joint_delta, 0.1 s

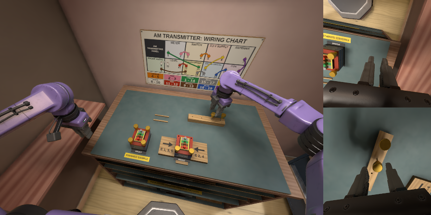R joints 93 37 79 70 -54 -99 -52, 616 -248 121, 0 0 -100, -91 -41 0, 39. L joints 135 90 53 131 -44 -119 76, 370 340 202, 0 0 -100, 10 100 0, 17. Torso joints 762. Base. Head 5 48. Camera 129 7 662, 67 6 -74, 9 -100 0

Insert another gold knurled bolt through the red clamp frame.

R491504495512475526498500 B500500500
